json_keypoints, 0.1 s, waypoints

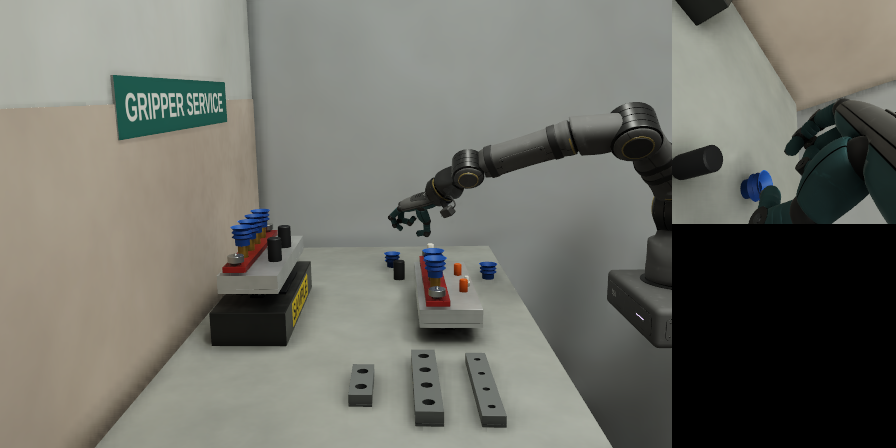R 629 -40 103, 9 -38 -92, 92 -32 22, 20, tips 14 17 90, 14 61 91, 5 36 62. Base. Camera 657 1385 413, 9 -98 -20, -100 -9 -3
{"arm": {"points": [618.7, 5.7, 213.5, 610.8, -33.5, 98.6, 647.2, -46.3, 107.3], "thumb": [13.8, 16.5, 90.4], "index": [13.8, 61.1, 91.2], "middle": [5.3, 36.3, 62.2]}, "base": [0.0, 0.0, 0.000]}

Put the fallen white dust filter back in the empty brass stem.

{"arm": {"points": [587.9, 33.4, 222.1, 589.7, 12.0, 102.5, 622.5, -3.9, 111.8], "thumb": [13.2, 18.2, 90.3], "index": [13.6, 58.1, 91.2], "middle": [5.4, 36.3, 61.9]}, "base": [-0.6, 0.4, 0.000]}
